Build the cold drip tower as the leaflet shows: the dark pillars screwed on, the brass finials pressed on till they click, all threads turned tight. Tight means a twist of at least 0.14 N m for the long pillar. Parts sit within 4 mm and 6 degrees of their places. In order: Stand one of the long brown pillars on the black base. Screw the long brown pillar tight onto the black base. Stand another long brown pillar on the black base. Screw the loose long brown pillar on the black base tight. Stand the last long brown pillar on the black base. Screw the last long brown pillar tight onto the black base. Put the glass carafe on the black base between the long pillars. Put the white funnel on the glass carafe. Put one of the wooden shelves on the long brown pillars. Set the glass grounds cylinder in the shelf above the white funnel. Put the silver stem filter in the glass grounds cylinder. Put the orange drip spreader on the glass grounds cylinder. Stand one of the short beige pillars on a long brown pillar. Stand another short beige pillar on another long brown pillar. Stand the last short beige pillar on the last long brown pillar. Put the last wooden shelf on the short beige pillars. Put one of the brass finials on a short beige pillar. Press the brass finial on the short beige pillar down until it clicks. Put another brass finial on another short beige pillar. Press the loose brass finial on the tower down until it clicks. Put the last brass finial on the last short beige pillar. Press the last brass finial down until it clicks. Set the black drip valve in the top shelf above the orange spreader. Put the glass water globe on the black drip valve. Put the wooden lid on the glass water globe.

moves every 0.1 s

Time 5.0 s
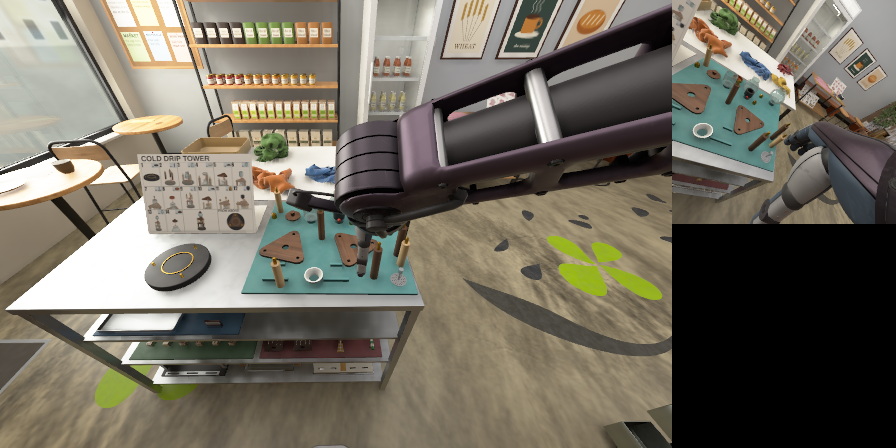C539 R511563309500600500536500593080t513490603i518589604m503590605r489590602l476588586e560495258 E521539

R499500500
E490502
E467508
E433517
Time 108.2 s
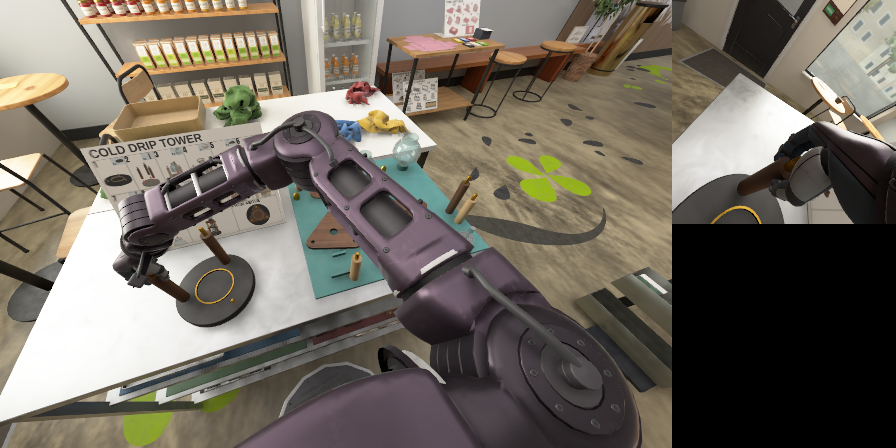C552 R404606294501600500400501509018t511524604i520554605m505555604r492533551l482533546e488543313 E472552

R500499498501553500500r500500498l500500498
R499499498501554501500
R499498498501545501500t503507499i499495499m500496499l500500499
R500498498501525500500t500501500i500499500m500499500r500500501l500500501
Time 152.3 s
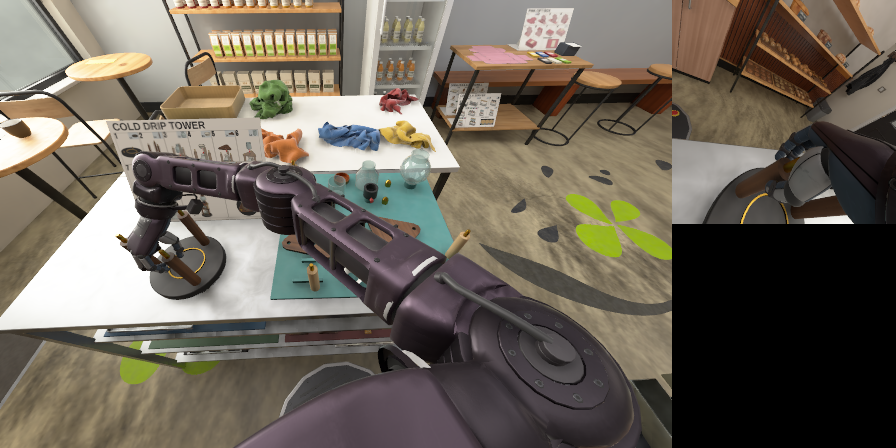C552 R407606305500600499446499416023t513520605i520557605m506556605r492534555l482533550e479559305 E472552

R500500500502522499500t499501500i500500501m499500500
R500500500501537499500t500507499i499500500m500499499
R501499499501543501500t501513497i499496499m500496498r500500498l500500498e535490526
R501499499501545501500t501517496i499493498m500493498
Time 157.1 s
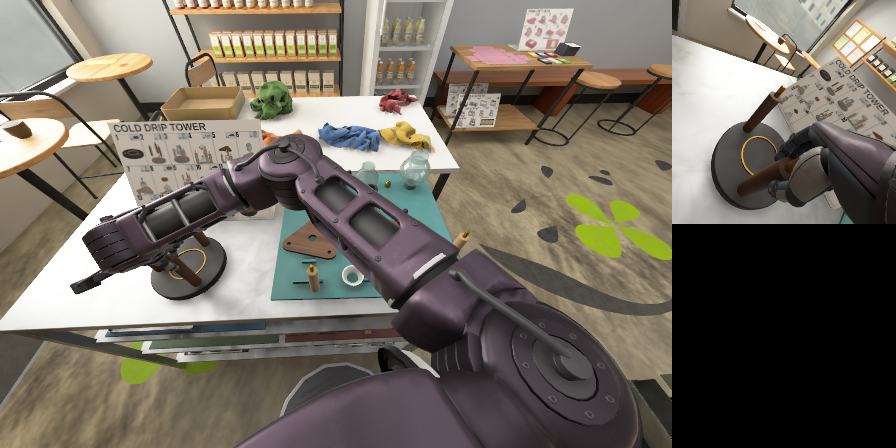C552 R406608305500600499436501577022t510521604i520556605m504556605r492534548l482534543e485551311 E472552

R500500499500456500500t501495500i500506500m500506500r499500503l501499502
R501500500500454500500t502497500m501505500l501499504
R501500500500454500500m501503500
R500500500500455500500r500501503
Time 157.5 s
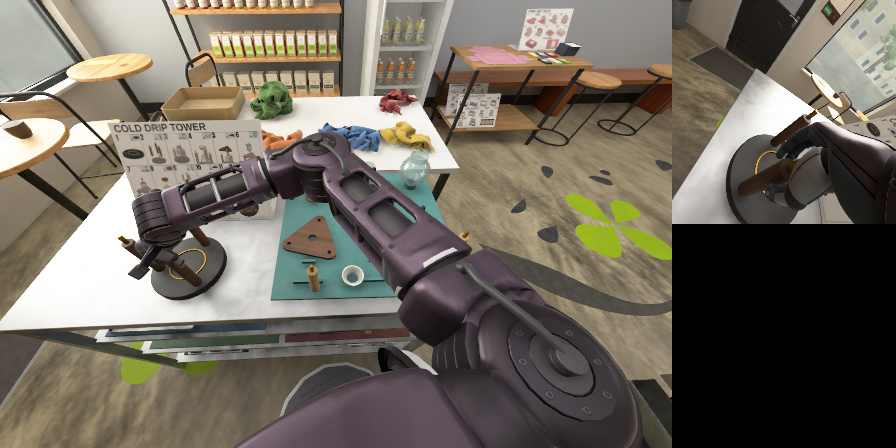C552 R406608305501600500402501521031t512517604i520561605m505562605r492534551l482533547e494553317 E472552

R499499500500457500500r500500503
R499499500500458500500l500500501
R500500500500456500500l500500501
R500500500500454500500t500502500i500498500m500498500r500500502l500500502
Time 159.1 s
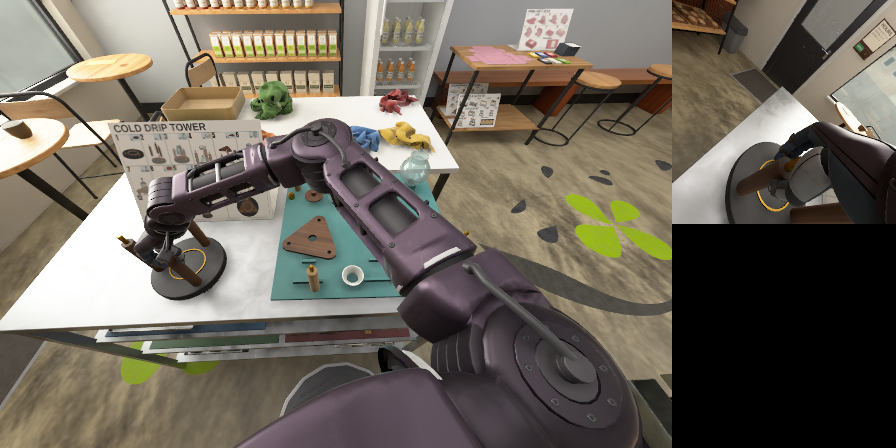C552 R407608305500600501400500503018t511523604i520554605m505554604r492534552l483533547e494549317 E472552

R499499498500548500500i499492498m500494498r500500498l500500498
R499499498500551500500r500500498l500500498
R499499498500552500500
R499499498501541500500t502507499i499496499m500497499
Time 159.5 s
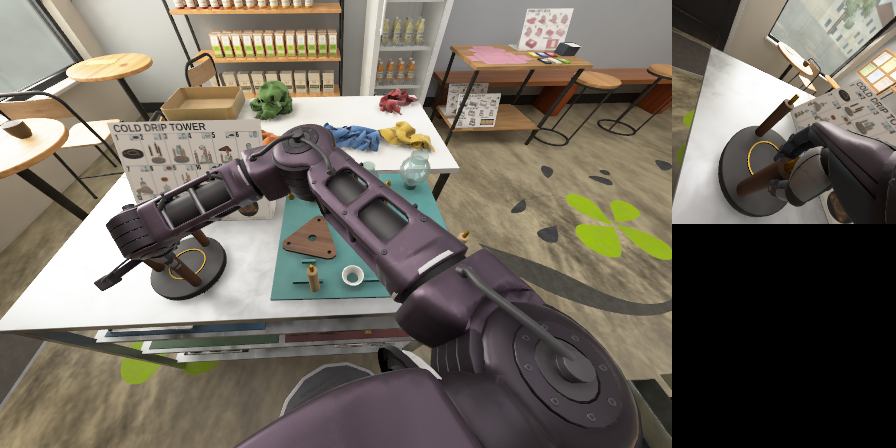C552 R406608305500600499428501570018t511523604i520553605m505554604r492534550l482534545e486549312 E472552

R499499498501522500500t500501500i500501500m500500501r500500501l500500501
R500499498500497500500t500498500i500503500m500502500e503514502
R500499498500474499500t501496500i500505500m500504500e517513512
R501500499500460499500t502495500i500506500m500506499r500500502l500500501
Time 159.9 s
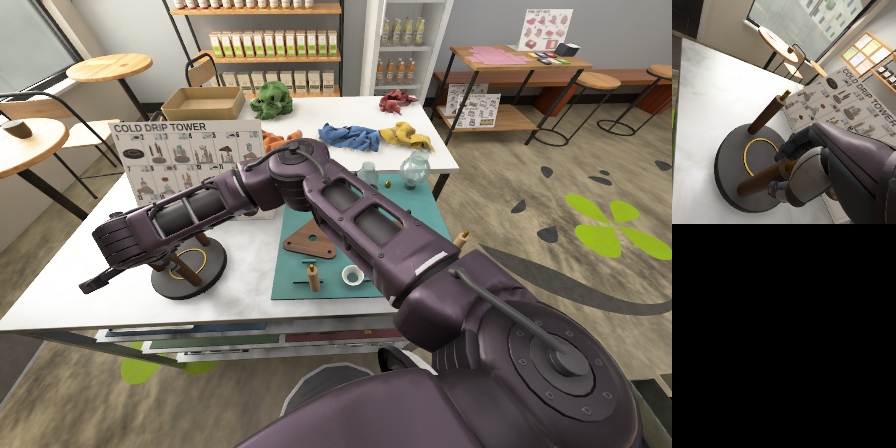C552 R406608305500600500428500570023t511520604i520556605m505557605r492534551l482534546e487553313 E472552

R501501499500455500500i500505500m500506500l500499502
R501500499499455500500t501498500m500504500r500500503l500499503
R500500499499456500500t501500500i500502500m500501500r500500502
R500500500499457500500
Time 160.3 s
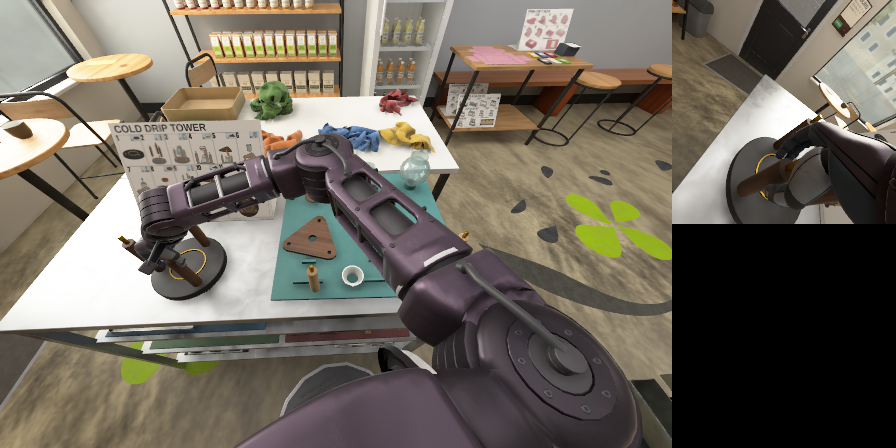C552 R406608305501600500401501510032t512517604i520561605m505562605r492534554l482533549e494554317 E472552

R500499500500457500500r500500502l500500501
R500499500500457500500
R499500499500455500500
R499500498499457500500t500505500i500496500m500496500
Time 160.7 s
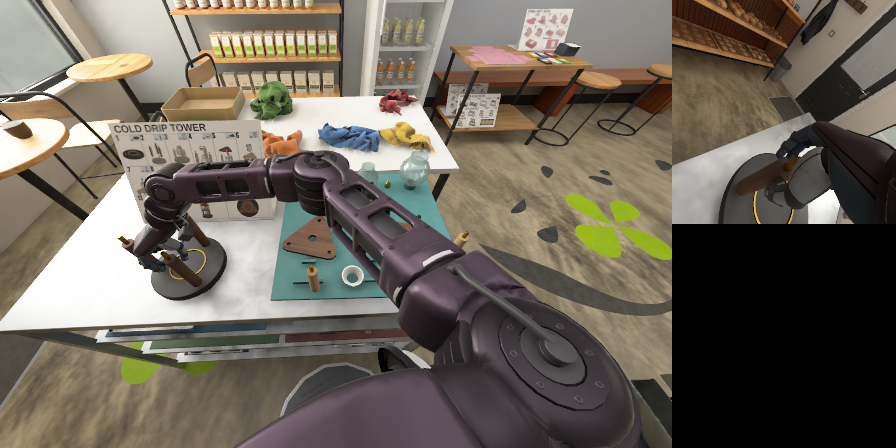C552 R406608305501600500415501448031t512517604i520561605m505562605r492534555l482533550e490560314 E472552

R500500498500462500500e469499479
R500499498500471500500i500496500m500496500
R500498499501484500500t500499500i500496500m500496500
R500500499501502500500i500496500m500496500
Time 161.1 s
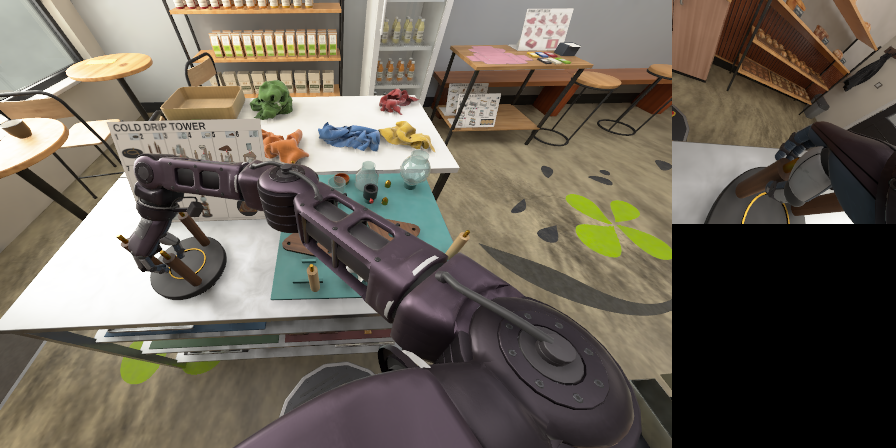C552 R407607305500600499443500418024t513520605i520557605m505557605r492534556l482533550e480559306 E472552

R500500500501524500500i500496500m500496500
R500500500501540500500t500505499i499500500m499500500
R501499499500545501500t501512498i499498499m500498499r500500498l501500499
R501499498500544501500t501517496i499495498m500496498l501500498e522477516
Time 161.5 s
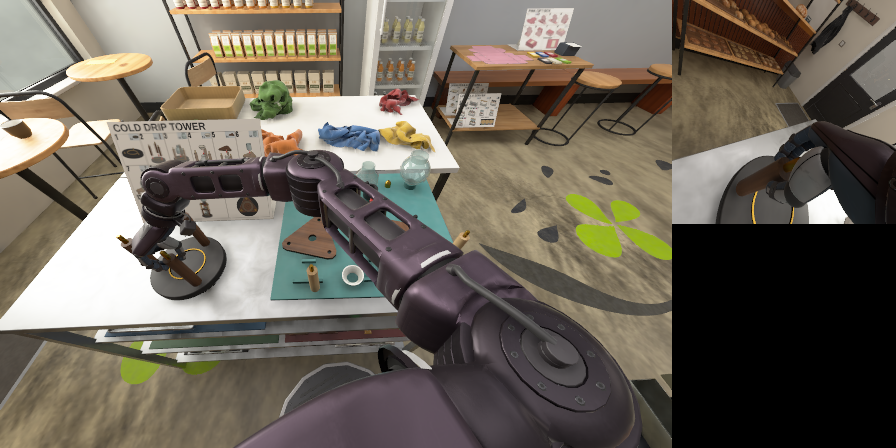C552 R406607305501600501411501454021t512521604i519555605m505554605r492534555l482533550e491558315 E472552

R500499498500542501500i499493498m500495498r500500497
R500499497500540501500t503514496i499492498m500494498l501500498
R499499497500541500500r500500498l501500498
R499499498500545500500t505513497r500500498
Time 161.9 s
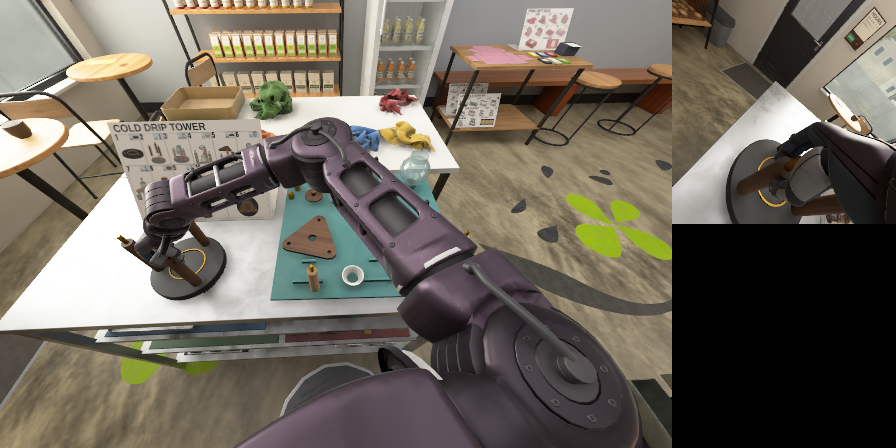C552 R407608305501600500401501513018t510523604i519554605m505554605r492534552l483533547e493547317 E472552

R499499498500550501500r500500498l500500498
R499499498500552501500r500500498l500500498
R499499497501547500500
R498498497501528500500r500500498l500501498
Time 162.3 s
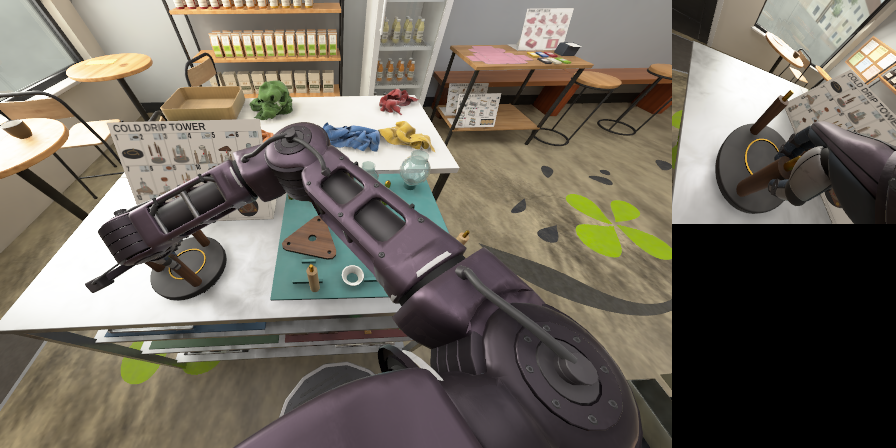C552 R407608305500600500435500576018t511523604i519554605m506554605r492534550l483533545e484547311 E472552

R499499498501510500500
R499499498
Rt506514496m499493497r499501499l500501499
Rt504510497i500495498m499495498r500501499
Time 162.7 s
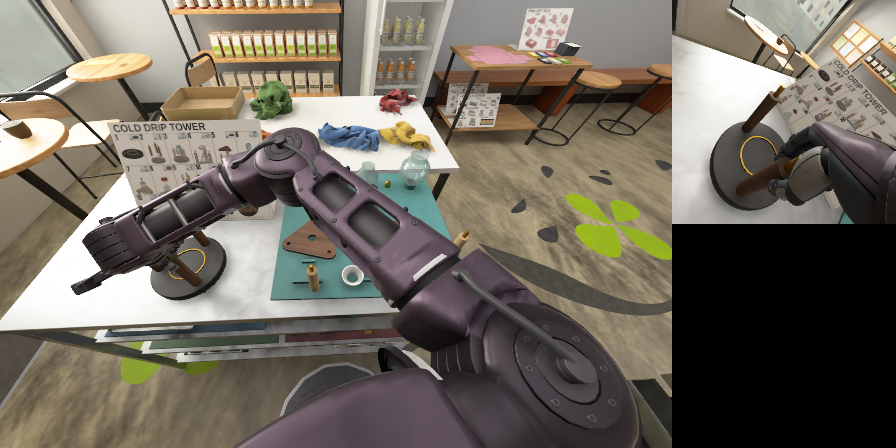C552 R406608305500600500442499581018t511523604i519554605m505554605r492534549l482534543e483548310 E472552

R499499498500501499500t501503500i500499500m500499500r501500500
R499499498500497499500t500499500i500501500m501502500r500499501l500499501
R499499498500480500500t500497500i500504500m501504500r500499501
R500499498499463500500t500495500i500506500m500506500
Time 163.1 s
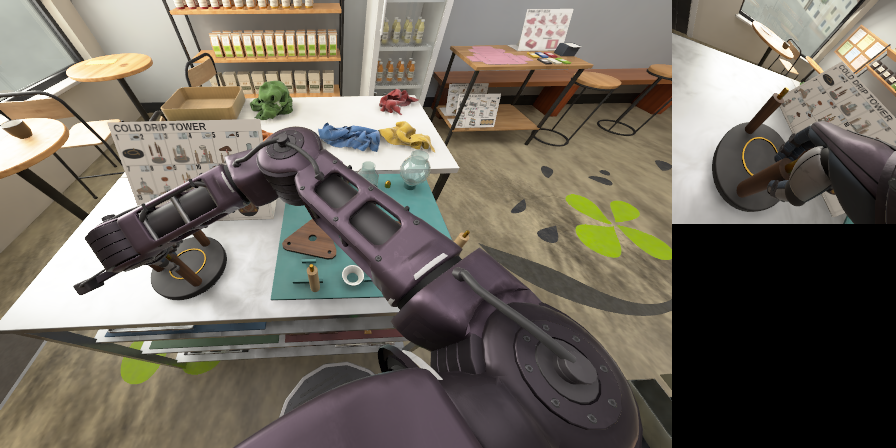C552 R406608305500600500432500574022t511521605i520555605m506557605r492534549l482534544e485548311 E472552

R501500499499455500500t501495500m500505500r500500503l501499502e527519518
R501500500500454500500t501497500l500499504
R501500501500455500500r500499503
R500499500500455500500t501500500i500501500r500500502
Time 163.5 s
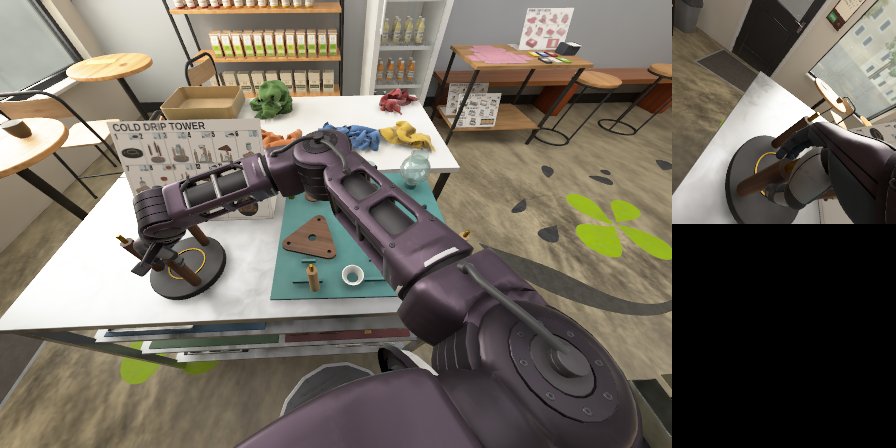C552 R406607305501600500401501516031t512517604i520561605m505561605r492533552l482532547e494552317 E472552

R499500499500456500500
R499500500499456500500r500500502l501500501
R500500500499455500500l501500501
R500500499500454500500t500505500i500496500m500496500r499501502l500500502
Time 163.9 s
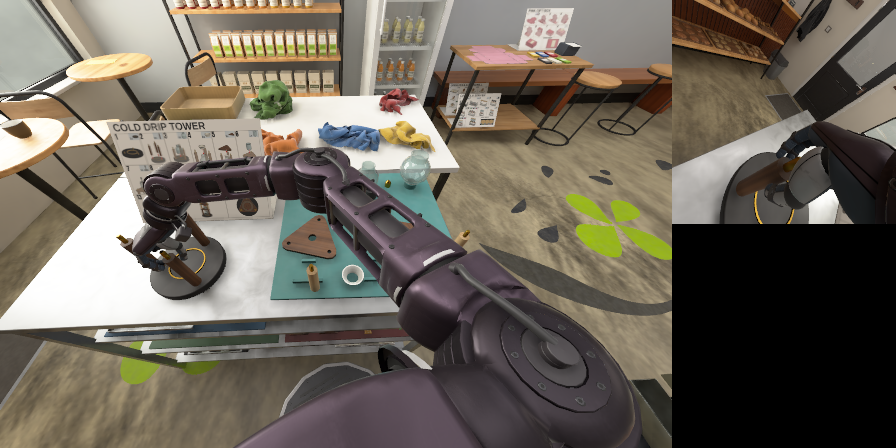C552 R406607305501600500413501451032t512517604i520561605m505561605r492533554l482532548e491559315 E472552

R500499497500460500500i500495500m500495500e468500478
R500499497500467500500t500505500
R500499499501479501500t500502500i500495500m500495500
R500500499500493500500t500501500i500499500m499500500
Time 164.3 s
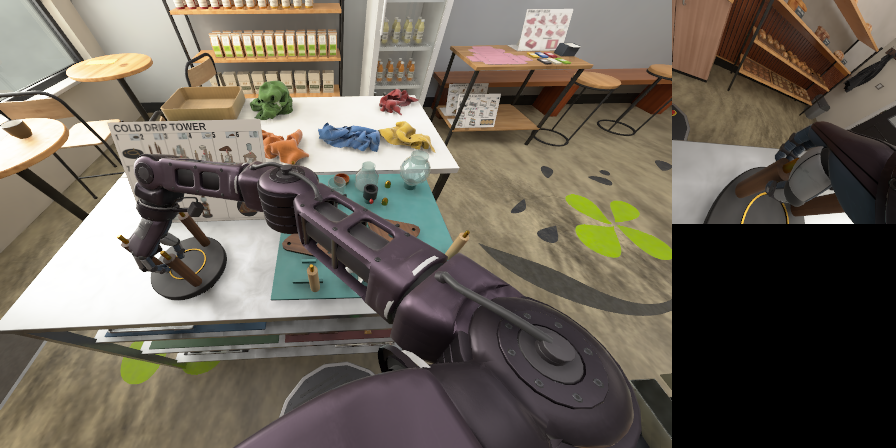C552 R407607305500600500445500416023t513520605i520556605m505556605r491534555l482532550e480560306 E472552

R500500500501514499500t500506499i500499500m500499500
R500500499501533499500t501511498i500497499m500497499r500500498l501501498
R501500499501542500500t501516495i499495498m500494497e536494527
R500499498500543501500t502514496i499494498m500495498r500500498
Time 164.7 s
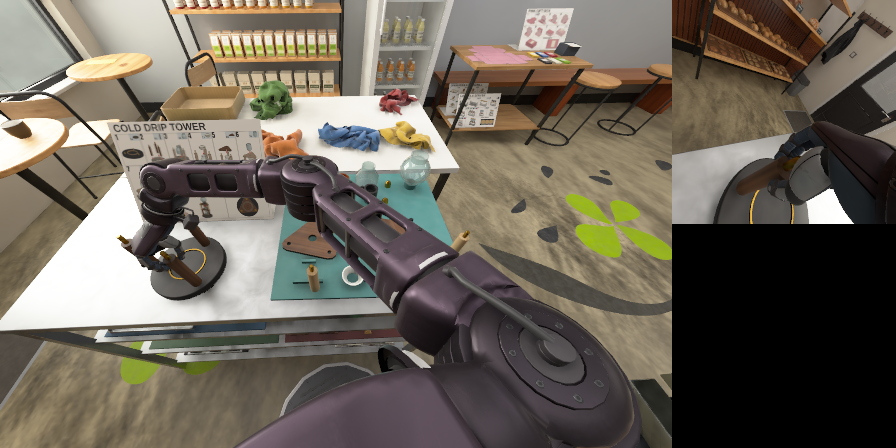C552 R406608305501600501417502444019t511523604i520555605m505554605r491534554l482533549e489559313 E472552

R500499497500543501500t503515496i499492498m500494498r500500498l501500498e519477514
R499499497500542501500t504514496r500500498
R499499497500541501500r500500498l500500498
R499499497500543501500r500500498l500500498
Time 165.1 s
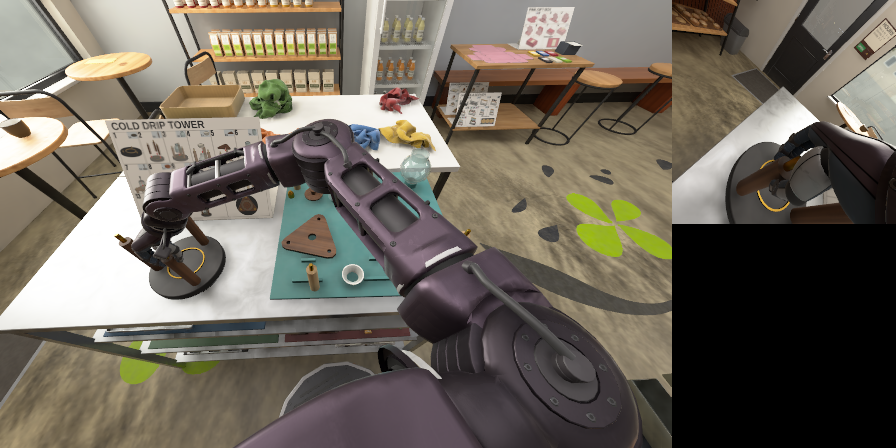C552 R406606305501600500400501503018t510524604i520554605m506554605r492534552l483533547e494547317 E472552

R499499497500548500500
R499499497501552500500t506514496r500500498l500500498
R498499497501554500500
R498498497501544500500t503508498i499496499m500496499
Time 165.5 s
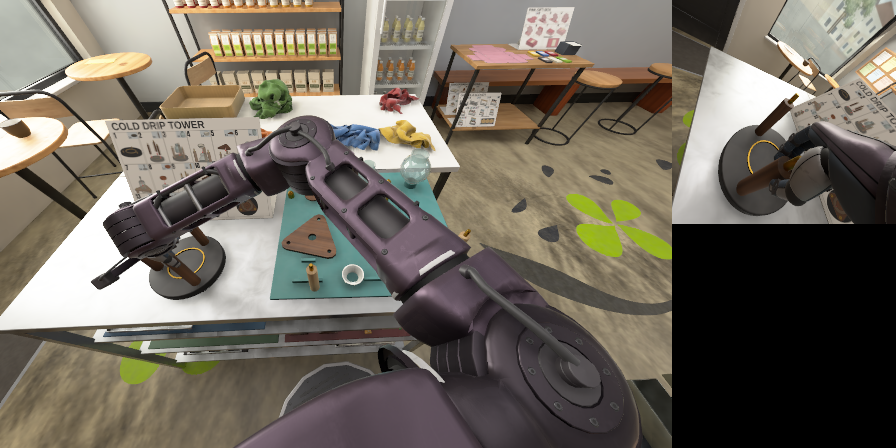C552 R407606305500600499429501570018t510524604i520555605m506554605r492534550l482533545e486546312 E472552

R498498497501524500500t500501500i500499500m500499500r500500501l500500501
R498499498501499500500t500498500i500502500m500502500
R499499498501475500500t501496500i500504500m500504500
R500499498500459499500t501496500i500505500m500505500
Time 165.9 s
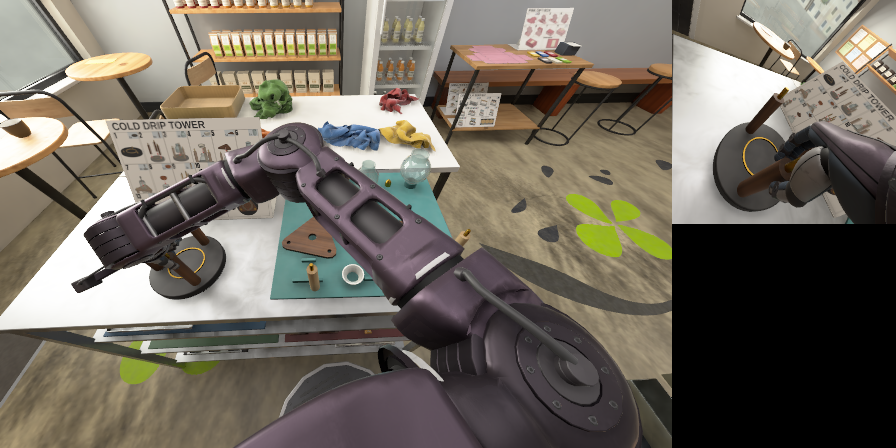C552 R406606305500600500431500573023t510521604i520556605m506557605r492534550l482533545e485547312 E472552

R500500500500454499500
R500499500500453500500e524519514
R500499500500454500500t501499500i500501500m500501500r500500502l500500501
R500501501500455500500t502499500i500501500m500501500l501499502
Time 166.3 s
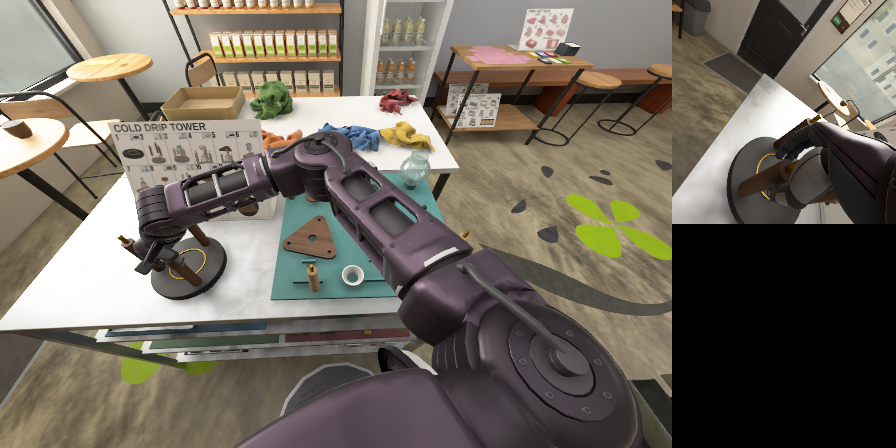C552 R406608305501600500401501512029t510518604i520560605m506560605r492534551l482533546e494553317 E472552

R500500500500456501500l501499502
R500499500499457501500t502499500r500500502l501499502
R500499500500455500500
R499500498500455500500t501504500i500495500m500495500r500500503l500501503
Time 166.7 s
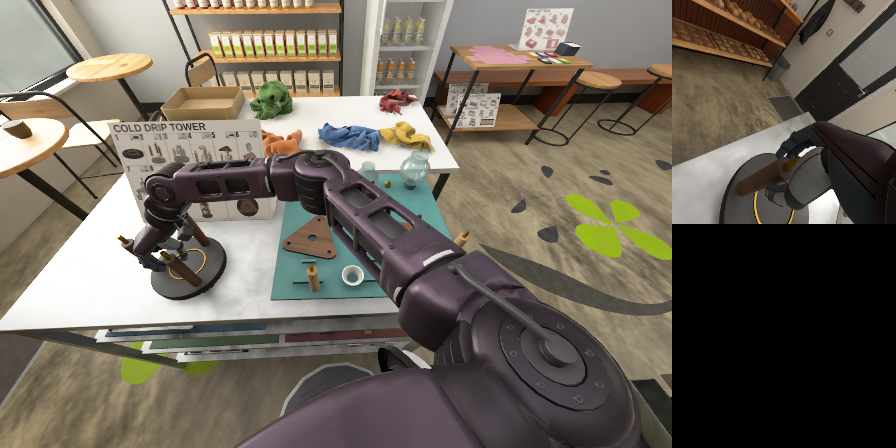C552 R406607305501600500414500449031t512517604i520561605m506561605r492534553l483532548e491560314 E472552

R499500497500460500500l500501502e467501476
R500500498500469500500i500495500m500495500
R500499499501481500500t500499500i500497500m500497500
R500499499501496500500t500504499i499498499m500499499
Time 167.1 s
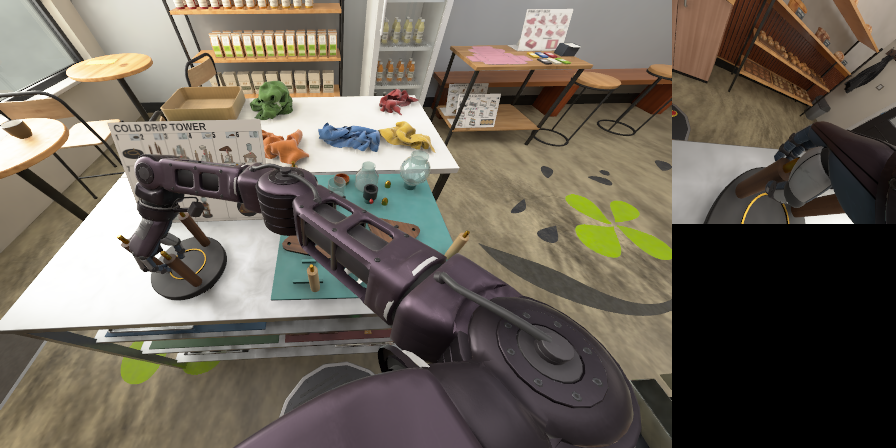C552 R406608305500600499446499416023t513520604i520556605m506556605r492534556l482533550e479560305 E472552

R500499500502518500500t500509498i499497499m500497498r500500498l500500498
R501500500501536500500t501515496i499495498m499495497e536499529
R501500499500543500500r500500497
R500499498500544500500t503513497i499493498m500495499l501500498
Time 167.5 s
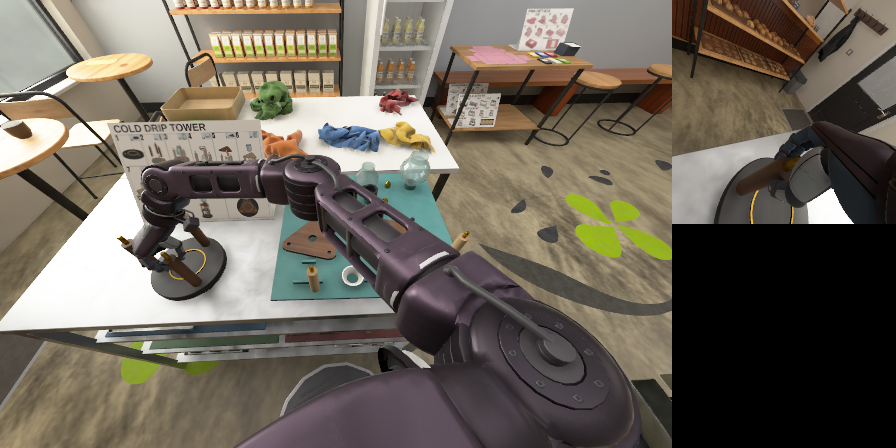C552 R406608305501600500416501447018t511523603i520555605m505554604r492534554l482533548e490559314 E472552

R499499497500542501500r500500498e515475512
R500499497500541501500r500500498l501500498
R500499497500541501500r500500498l500500498
R500500497500544500500
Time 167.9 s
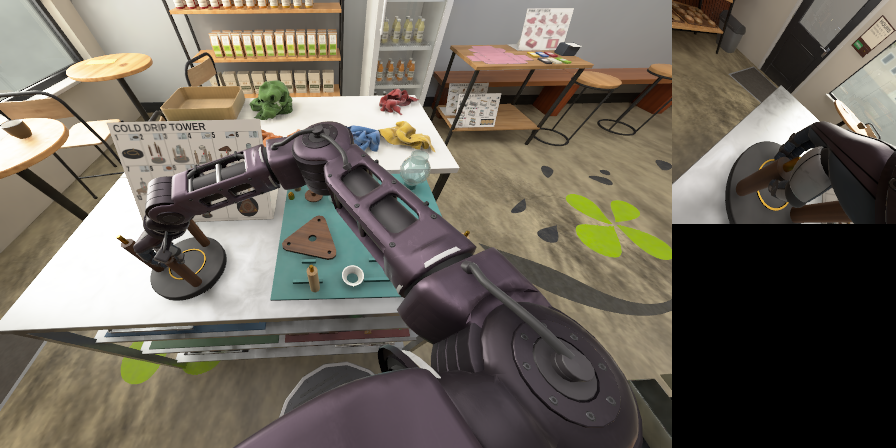C552 R407608305501600500400501506018t511523604i520554605m505553604r492533551l483533546e494548317 E472552

R499499497500549500500t505512497r500500498l500500498
R499499497501553500500
R499499497501553500500
R498499497501540500500t505512497i499492498r500501498l500501499
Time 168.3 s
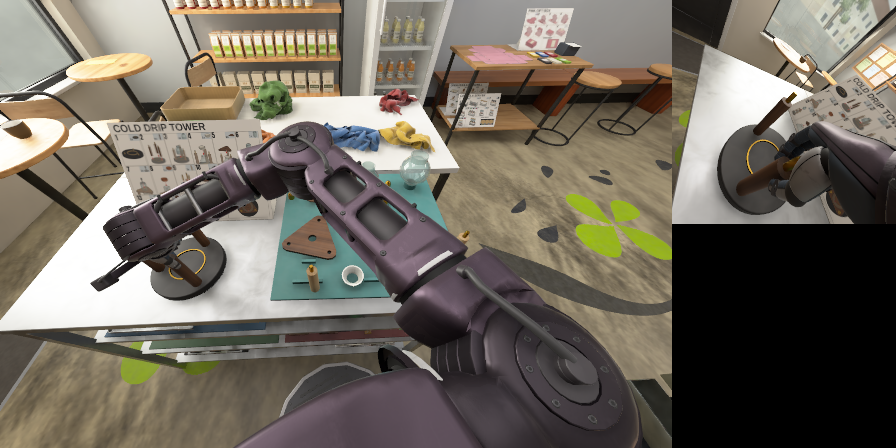C552 R407608305500600499431501573018t511523604i520555605m505554604r492533549l482533544e485548311 E472552

R498499497501519500500
hold
hold
R498499497501501500500t504508498i499495498m500496498r500501500
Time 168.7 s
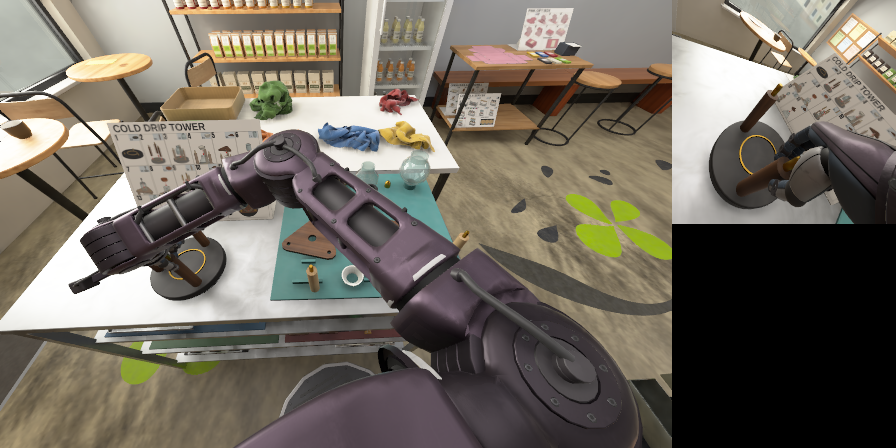C552 R406608305500600500444500583018t511523604i520554605m505554604r492534548l482534544e482548309 E472552

R498499497501498500500t501502500i500498500m500499500r500501500
R498499497500482499500t500499500i500501500m500501500r500499500
R499499498500464499500t500497500i500503500m500503500r500499500
R500500498500455500500t500496500i500505500m500504500e529521519
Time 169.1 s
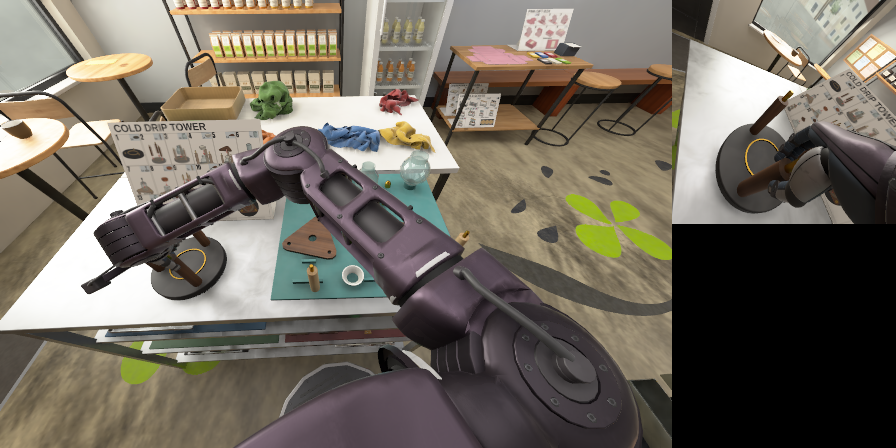C552 R406608305500600500425500566022t511521604i520555605m505556605r492534548l482534544e487549313 E472552

R500500499500453500500
R501500501500454500500m500502500
R500499500500455500500t501499500i500502500m500502500r500500501l500500501
R499499500500456500500m500502500r500500503l500498502
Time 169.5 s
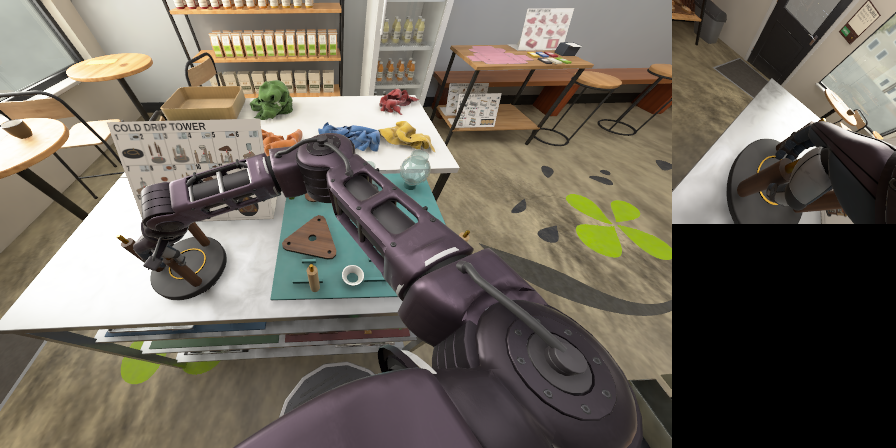C552 R406607305501600500400501503028t511518604i520560605m505559605r492534548l482534544e494554317 E472552

R499499500500457500500r500499503l500499504
R500500500500456500500t501499500i500501500r500500505
R500500499500454500500t501503500i500497500m500497500r499500505l500500505
R500500498499458500500t501504500i500496500m500496500e469505478
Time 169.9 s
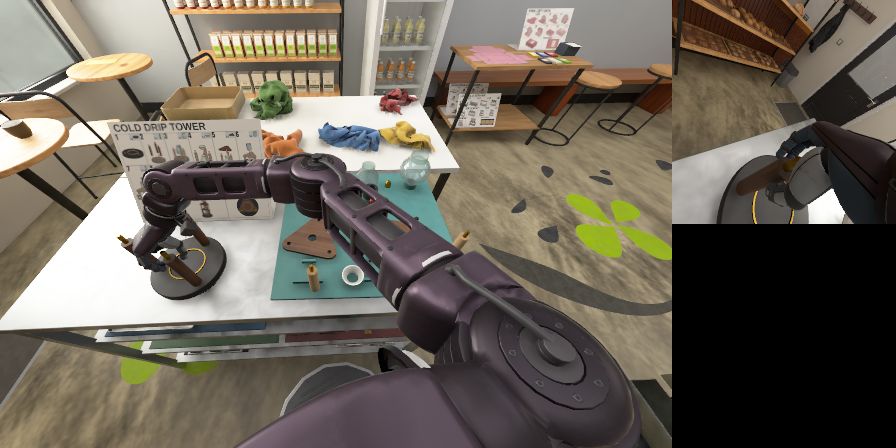C552 R406607305501600500419501441029t512518604i520561605m505560605r492533553l482533548e489561313 E472552

R500500498500465500500i500496500m500496500
R500499498501478500500t500503500i500496500m500496500
Rt500498500i500496500m500496500
R500500500501512500500t500502500i500499500m500499500l501500499
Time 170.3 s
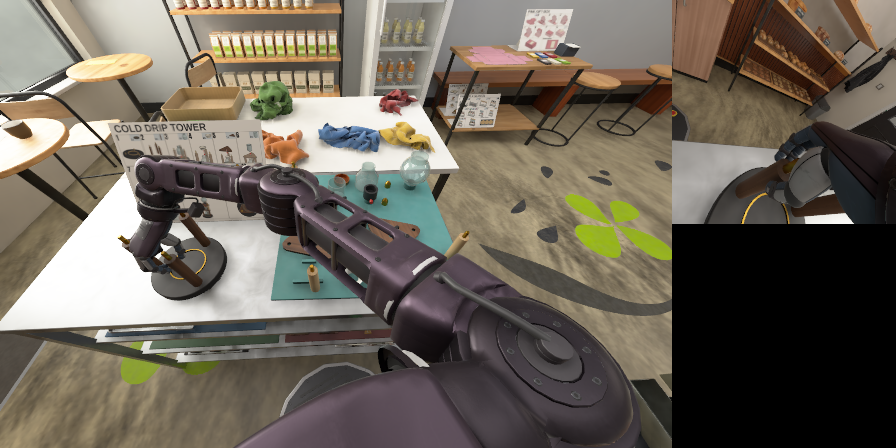C552 R407608305500600499444500417023t513520604i520555605m505555605r491534555l482533550e480561306 E472552

R499500500501532500500t501508498i499498499m500499499r500500499l501500498e531498525
R501500500501542500500t501514497i499497499m500497498r500500497
R501499498500544501500t501515496i499495498m500496498l501500498
R500498497500543501500i499493498m500495498l501500498
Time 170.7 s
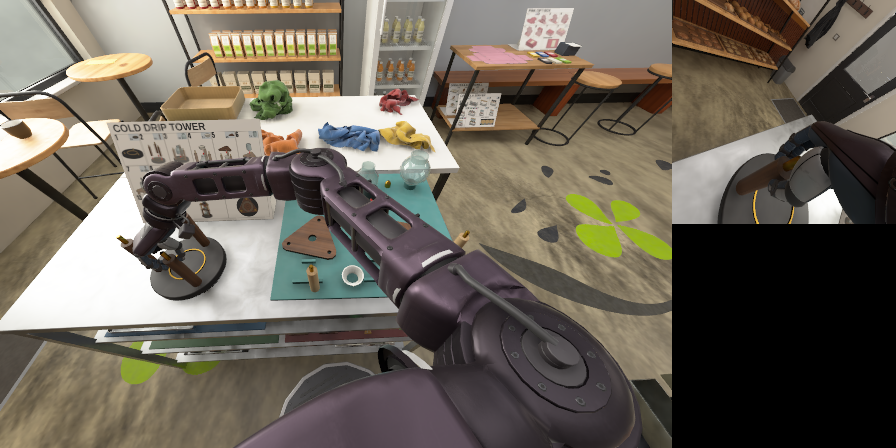C552 R406608305501600501409501459019t511523604i520555605m505554604r491534553l482533548e492557315 E472552

R500499497500542501500t503513497i499492498m499494498r500500498l501500498
R499499497500542501500t504512497r500500498l500500498
R499499497500545500500t505513497r500500498l500500498
R499499498500548500500t506513497r500500498l500500498
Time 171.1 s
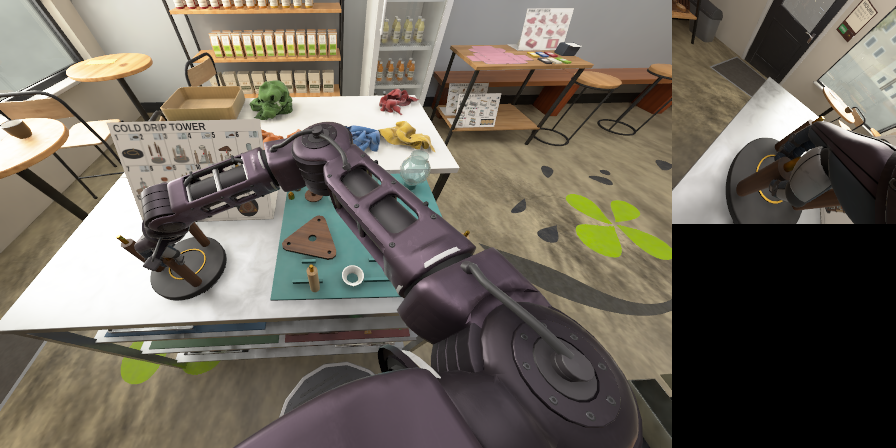C552 R407608305501600500403501522018t510523604i520554605m504554604r492533551l482533546e493549316 E472552

R499499498501551500500r500500498
R499498498501552500500t505512497i499493498
R498498497501540500500t502506499i500497499m500498499e479517484
R498499497501520500500t499500500i500500499m500501500r500500501l500500501
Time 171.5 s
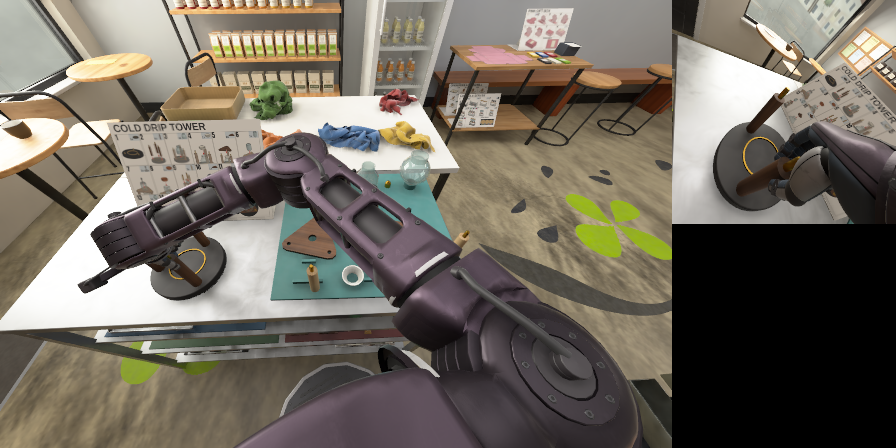C552 R407608305500600499439500579018t511523604i520554605m504554604r492533549l482533545e484552311 E472552

R499499498501495500500t500498500i500503500m500502500
R499499498501471500500t500496500i500505500m500504500e516496512
R500499499500458499500t501496500
R501499500500455499500
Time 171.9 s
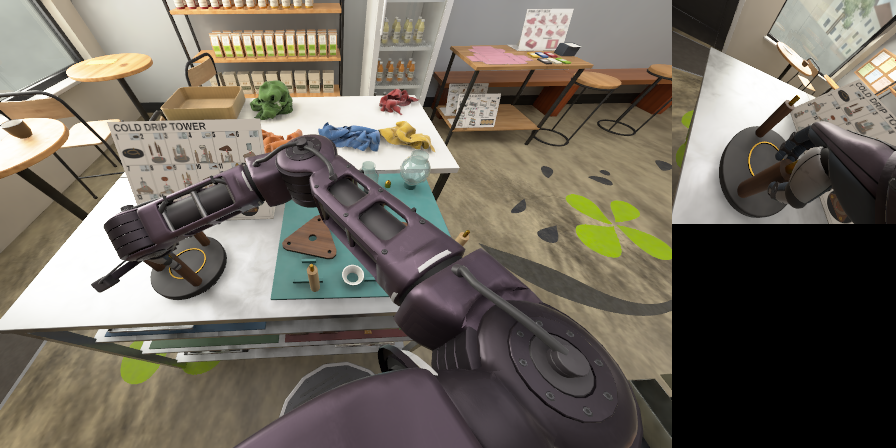C552 R406607305501600500417500556026t510520604i520559605m504558604r492533550l482533546e489552314 E472552

R501499500500454500500t501498500i500502500m500502500r500500502l500500501
R500500500500454500500t502499500m501502500r500501503l500500502
R500500500500455500500l500500503
R499500500500457500500m501502500r500501503l501500503
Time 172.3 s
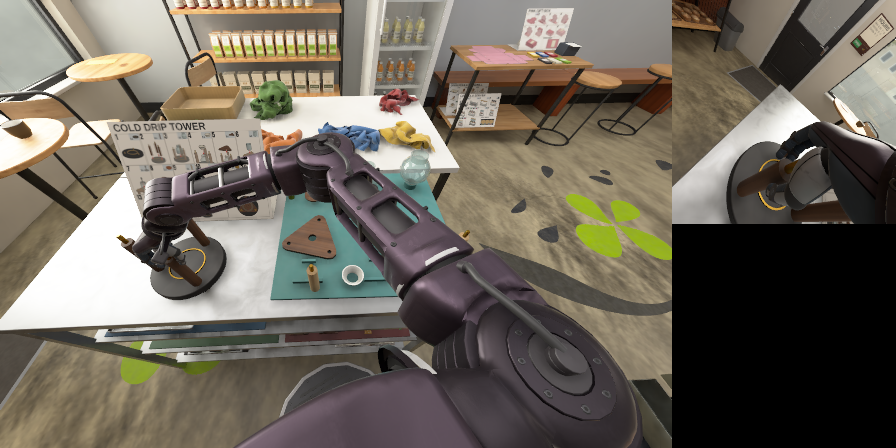C552 R406607305501600501400501492029t512518604i520561605m505560604r492534553l482533548e494554317 E472552

R499500500499457500500m500501501r500500502
R499500500499456500500
R500500498500457501500t500504500i500496500m500496500r500500501l500500501e472509481
R500499497500462501500m500495500
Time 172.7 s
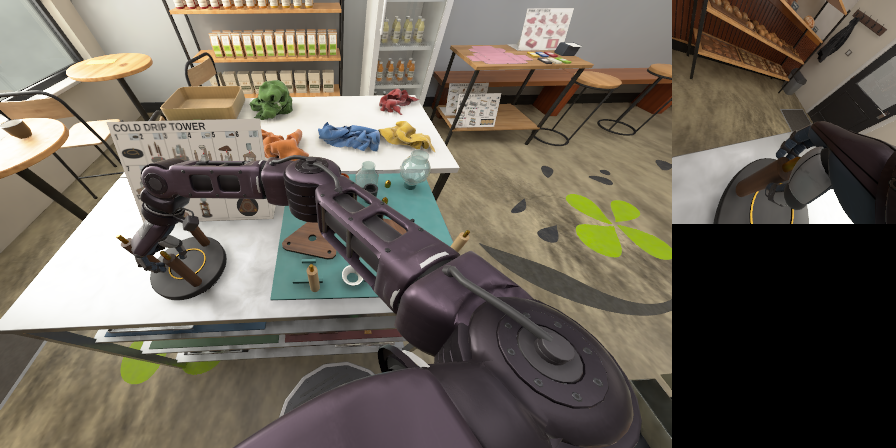C552 R406608305500600500425500434029t512518604i520560605m505561605r492534555l482533550e487561312 E472552

R500499498500473500500m500495500
R500500499501486500500t500499500i500497500m500495500
R500500500501503500500i500497500m500496500e503495504
R500499500501525499500t500499500i500497500e524495521
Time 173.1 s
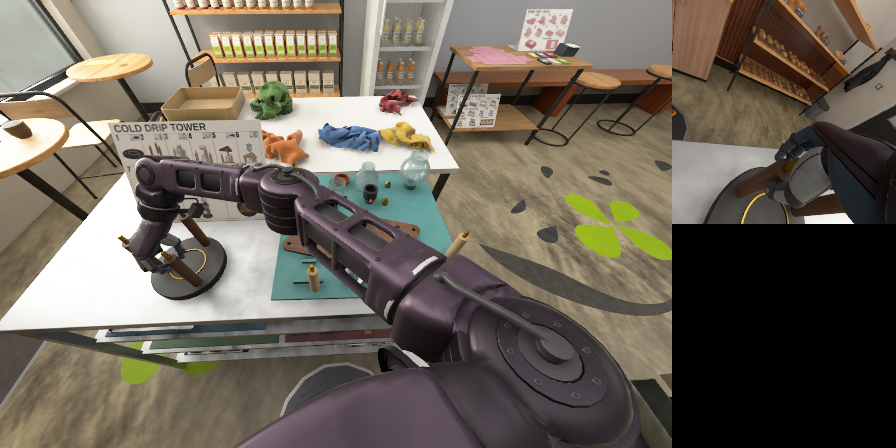C552 R406608305500600500441500419023t513519604i520556605m505554605r492534555l482533550e481560307 E472552

R501499500501540500500t500503500i500501500m500500499
R501499499501544501500t501509499i499499500m500497499r500500499l500500499
R501499498500544501500t501514497i499496499m500494498r500500497l501500498
R500499498500542501500t501515496i499494498m500493497
